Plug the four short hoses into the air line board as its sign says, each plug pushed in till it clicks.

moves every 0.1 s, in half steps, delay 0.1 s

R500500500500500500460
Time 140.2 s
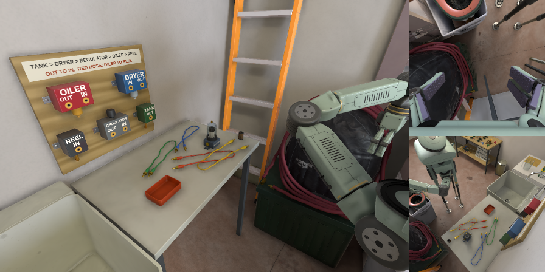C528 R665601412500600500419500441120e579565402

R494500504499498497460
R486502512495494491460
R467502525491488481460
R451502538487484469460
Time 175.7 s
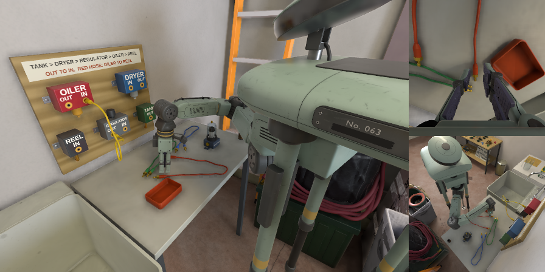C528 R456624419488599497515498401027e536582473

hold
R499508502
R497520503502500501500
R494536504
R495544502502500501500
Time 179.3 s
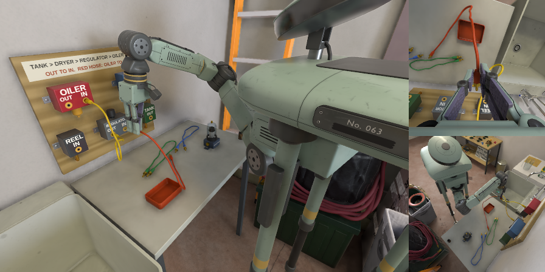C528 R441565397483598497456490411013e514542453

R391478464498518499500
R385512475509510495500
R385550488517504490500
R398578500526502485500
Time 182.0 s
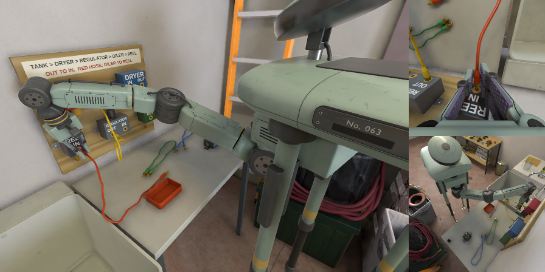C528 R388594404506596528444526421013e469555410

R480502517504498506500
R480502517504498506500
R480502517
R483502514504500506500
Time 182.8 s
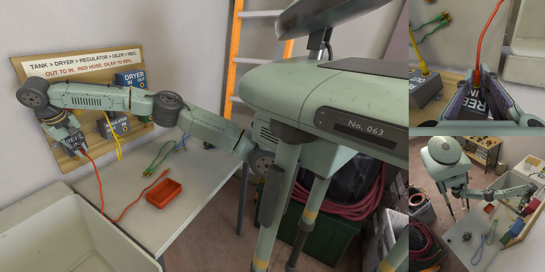C528 R385594406505596529445527421013e468557407

R502500501
R502500501498502499513
hold
hold
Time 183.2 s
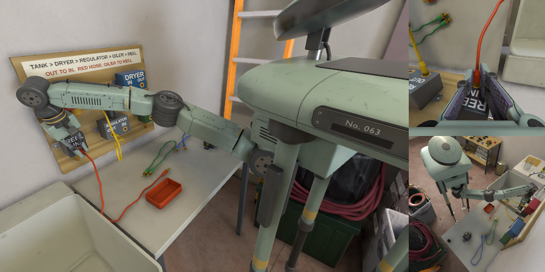C528 R385594406505596528444526421014e468556407

hold
hold
hold
hold
R501496498
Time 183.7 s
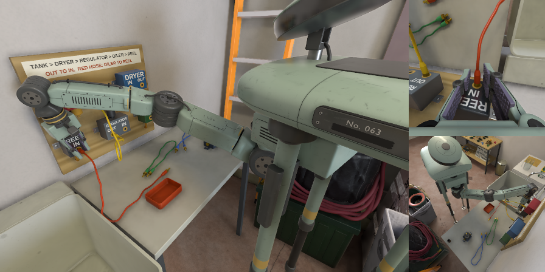C528 R385594406506596527444526421027e468556407

R505488493
R514474487499500502500
R526460479496500505500
R546446469490504509500
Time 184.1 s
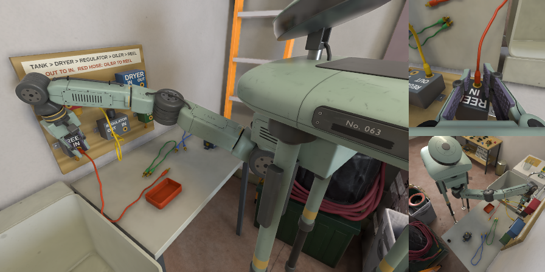C528 R387591405505596527444525421027e469555408

R564438462486510512500e552450566
R585436460483520514500e567446578
R599436457480530516500e578448581
R608446461480540516500e577464579
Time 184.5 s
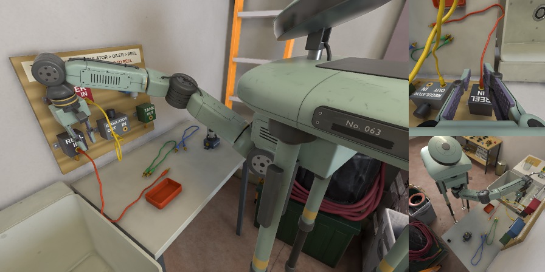C528 R401578397498598518435512425027e479546421

R616456463483550514500e570482576
R621472471485554509500
R622490480490556504500e558506564
R617514496494556498500e554512558
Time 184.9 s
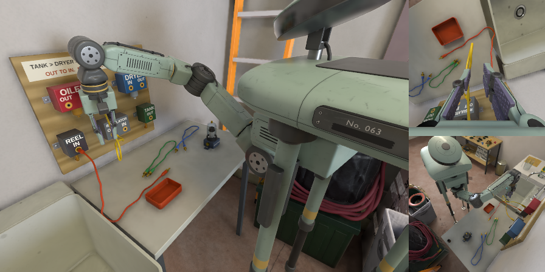C528 R425570390492599509413498451027e494540437

R611536510501556494500e559506551
R597560526504556491500
R579578538508554491500
R560592554508556492500
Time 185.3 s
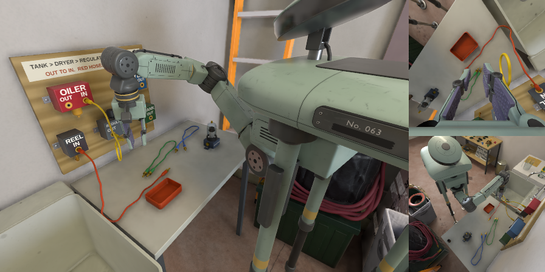C528 R446579393498599512401500487027e506541448

R542600566505556493500
R523602573501554498500e547528542
R510602574497548501500e546532539
R500600572496542505500
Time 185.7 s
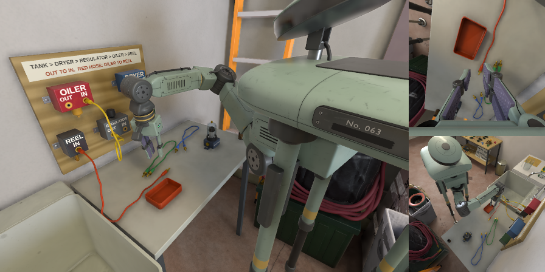C528 R453599407506599515403502525027e516545456

R495600567496536505500
R494588554497524503500
R493576541497514503500
R498550521
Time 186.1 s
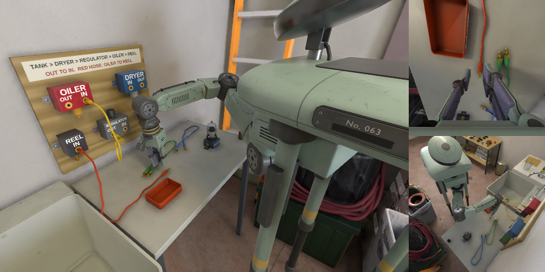C528 R452619419507599510411501546027e523554463

R501532509
hold
R499506502
R500500500
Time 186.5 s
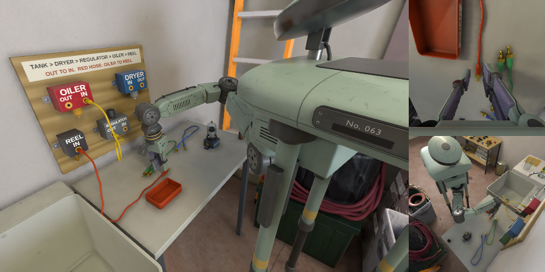C528 R452625421506599509412501547027e524559465

R500500500
R500498500500502500500
hold
hold
R499510502
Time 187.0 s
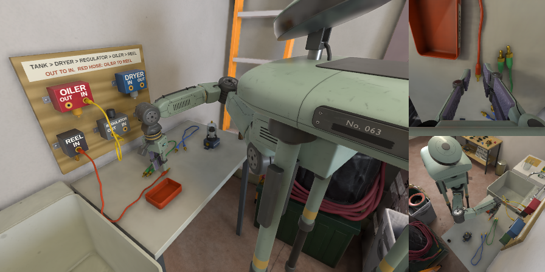C528 R452625421506599509412501548027e524559465

R498522504502500501500
R499538506503502499500e495508502
R499546506e495510502
R499542506
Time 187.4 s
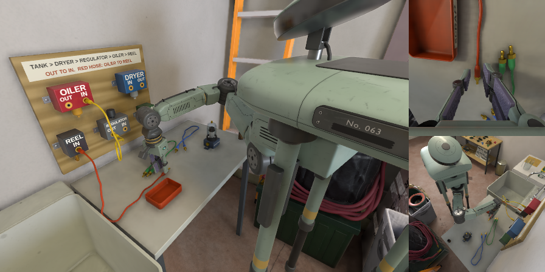C528 R452630422506599511412501548027e523560466

R502532505
R501516503
hold
R500506500500500500473
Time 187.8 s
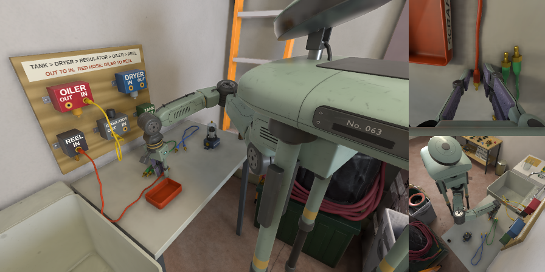C528 R452635423506599511413500548026e523562466

hold
R502506501501500498500
hold
hold
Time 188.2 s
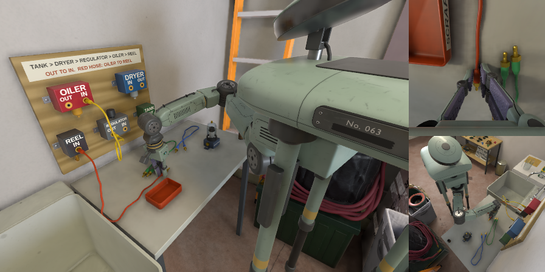C528 R452635423505599511413499549014e523562466

hold
hold
hold
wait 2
R503496499
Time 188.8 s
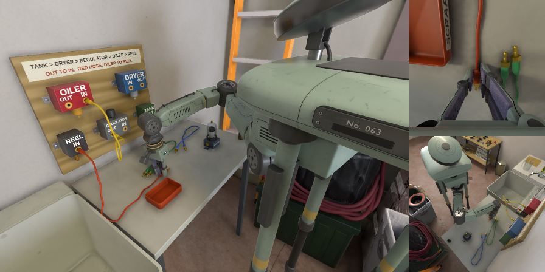C528 R452635423505599511413499549013e523562466

R501484498
R497456497
R497428497
R493400497497500501500e510456487
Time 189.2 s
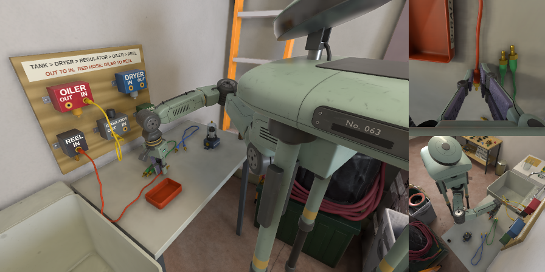C528 R452629423506599511412500548013e523561466

R490380493497496501500e509452484
R488370488497486501500e500450478
R484370482497476503500e494456478
R478372475493464506500e491466481
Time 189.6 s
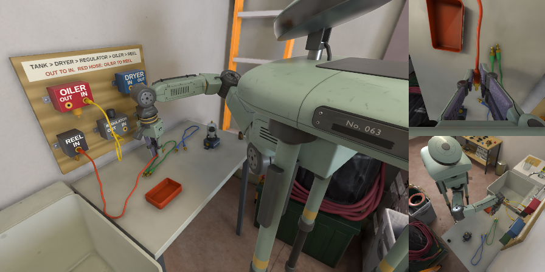C528 R450605421504599509410500543013e525552462

R475374467489452511500e487480486
R471380461484442517500e484494491
R466388457482440523500e480504496
R458396451481440529500e472510495
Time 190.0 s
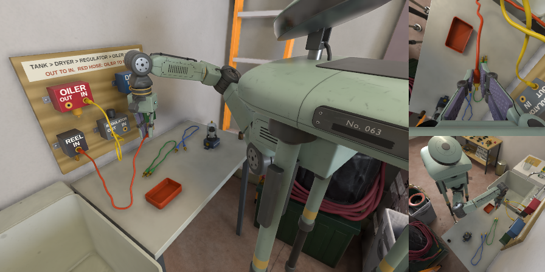C528 R445579414493600500401493510013e522547459

R447402447480440531500e463510491
R433412443483438534500
R419422446487438536500
R403442458494440534500
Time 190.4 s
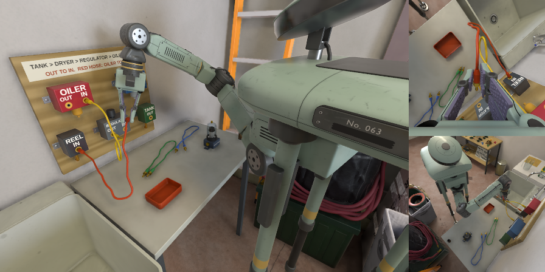C528 R433560403476595482409471471013e514548457

R387458474500442535500
R381482499506446531500e430516461
R382498521511452526500e437510458
R397508537510464517500
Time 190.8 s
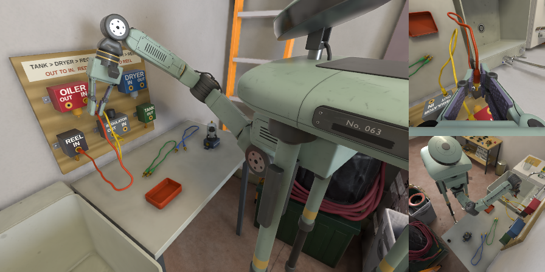C528 R411552400466589470436455438013e499552450

R417510541508476512500
R444508535
R466504523503498503500
R485502511
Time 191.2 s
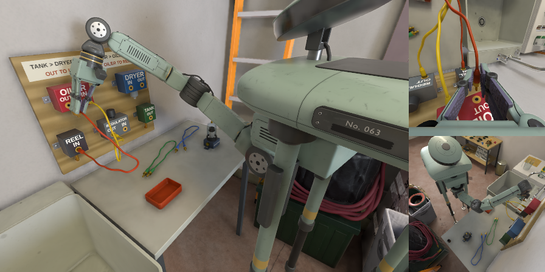C528 R396554407465588468449454428013e490553442

R494502504502500501500
hold
hold
hold
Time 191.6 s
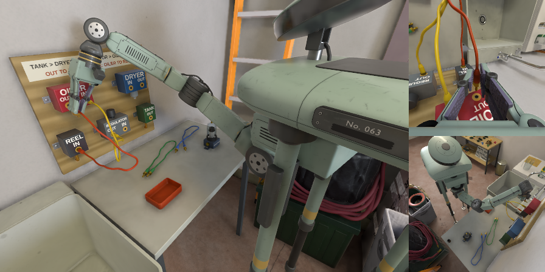C528 R395554408464588469449454427013e489553441

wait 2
R500496504499500502500
R498488510
R495486513500500504500
R489492511
R485500511
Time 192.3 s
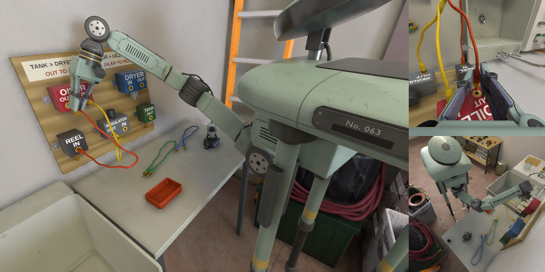C528 R394552409463588469450453427013e489552440

R482502512
R481502514
R480500516501502503500
R478502515503502503500
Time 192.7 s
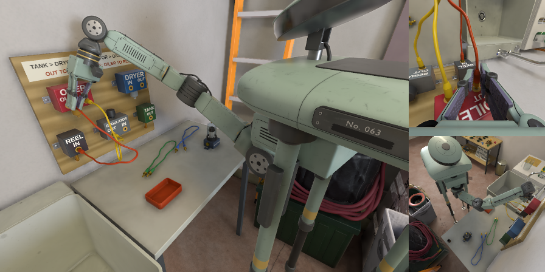C528 R391552411463588469450453427013e487551438

R478502515504504506500
R480502516
R483502514
hold
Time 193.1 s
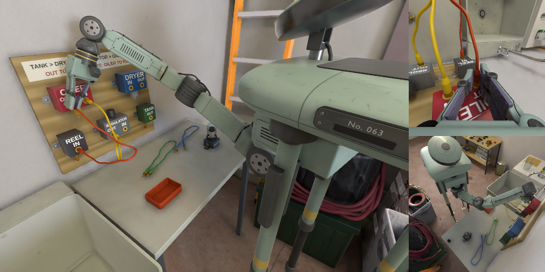C528 R389552413462587470450453427013e486551436

hold
R495500507499502502500
R501500503498500499500
R502500501
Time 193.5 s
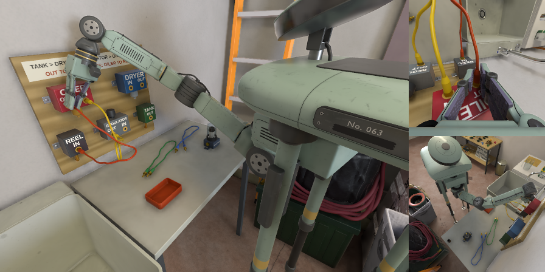C528 R389552413462587469450453427013e485551436

R502500501500500500513
hold
hold
hold
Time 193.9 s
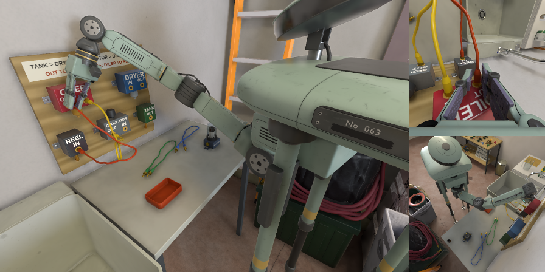C528 R389552413463587469450453427023e486551436

hold
R504494500
R513488501
R530480502
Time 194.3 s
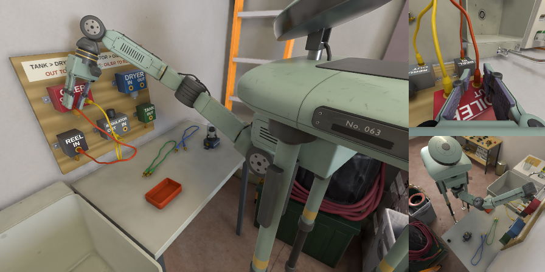C528 R390551413463587469450453427027e486551436

R550474504500496500500
R579478503503488503500e553502555
R602486505508476508500e571514574
R621502508514460513500e579530579
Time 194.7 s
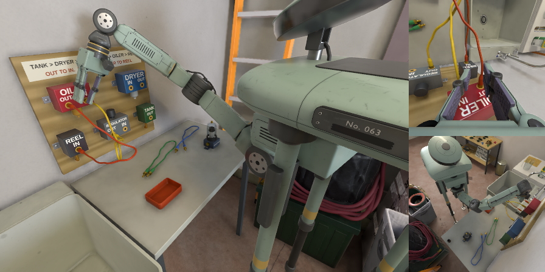C528 R402547413462587469455453424027e492551443

R625518512522446516500e579542575
R620540519529438514500e583536566
R608556522533432510500e581528554
R589572527535430504500e579512540
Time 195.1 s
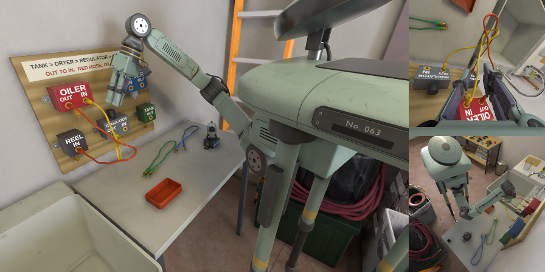C528 R427552416464588470491465407027e509558458

R572586531535430500500e572506531
R552596531535432493500e550506519
R535600530534434491500e530504511
R518610529533432488500e517500505
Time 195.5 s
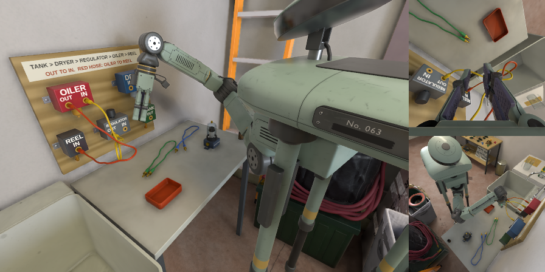C528 R440570422477595479537489408027e523560465

R505610528527434488500e503506503
R493618527522428490500e489530506
R484624528514426493500e491532507
R476630525508428497500e482546507
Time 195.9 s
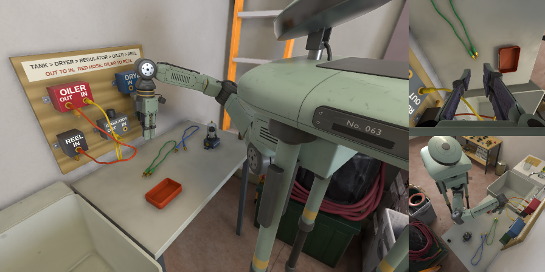C528 R440593428492599489576499436027e525563467

R474622519503434499500e477560508
R476610511502446501500e478562506
R481596509500460500500e481554503
R490562502502480501500
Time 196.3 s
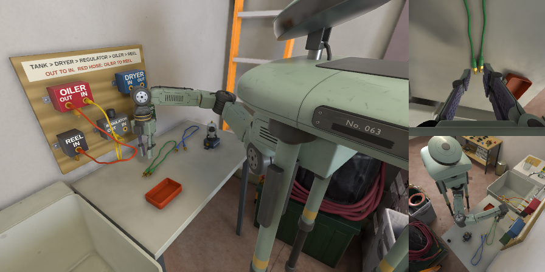C528 R436617432498599489596499473027e521574468

R496538498
R499516497502498501500
R500506500
hold
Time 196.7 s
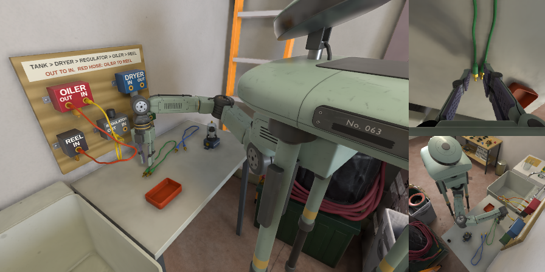C528 R435625432499599489598499479027e519579468

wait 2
R500504511497500501497
R501512524497500501490
R502522540497502501500
R503532543
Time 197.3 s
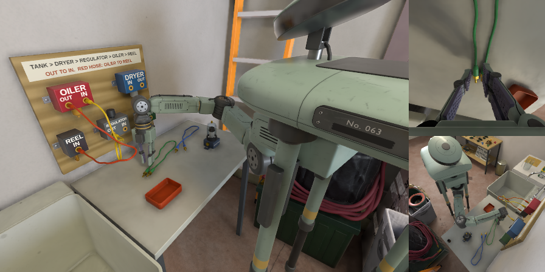C528 R435626434498599488598499479020e520580469

R502538531499500502500
R501538513499500502505e511516505
R502528496499500502500
R503516484
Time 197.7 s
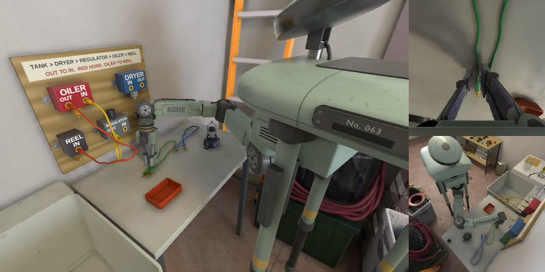C528 R435633440497599487598500479017e523585470

R498506473
R494502467
R492502464
R491502466
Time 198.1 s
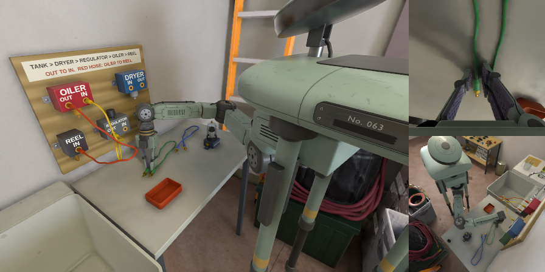C528 R435635436497599487598500479022e523586470

R494502478
R498502490
hold
R499502497498500499479
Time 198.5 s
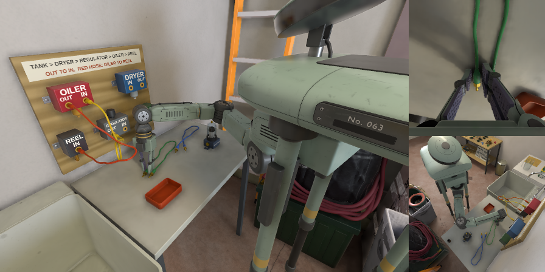C528 R434635431497599488598500479021e520586469

hold
R500502500
hold
hold
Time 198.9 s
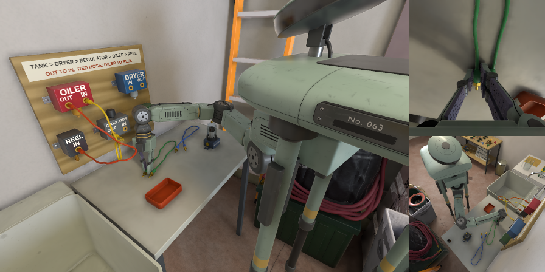C528 R434635431498599487598500479014e520586469

hold
hold
hold
R499494502
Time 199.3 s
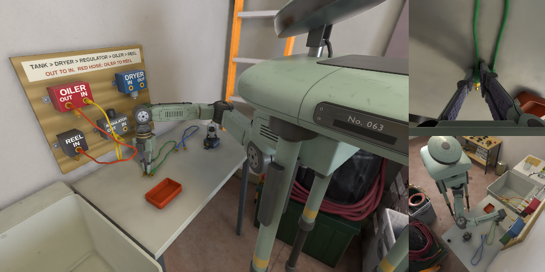C528 R434635431497599487598500479013e520586469

R498482504499502502500
R495456502499510502500
R490432502499522502500
R482404501497536503500e490450493
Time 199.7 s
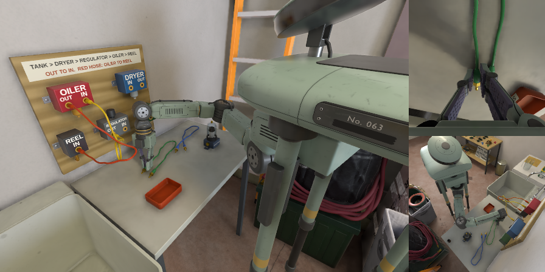C528 R433629432496599487597500474013e520584469

R478386501493548501500e495434491
R474372500490560502500
R475368498490566502500
R482368501488566503500e502432486
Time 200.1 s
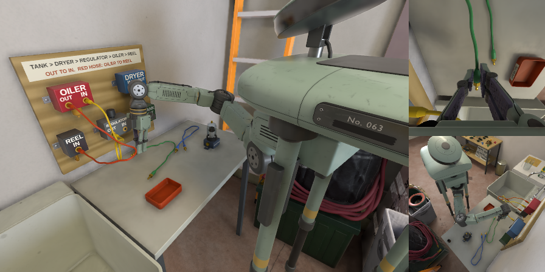C528 R429606432489598484581500442013e518573467

R495374507483566504500e515436489
R518390519478564506500e543452501
R541408531473562506500
R568436549472564503500
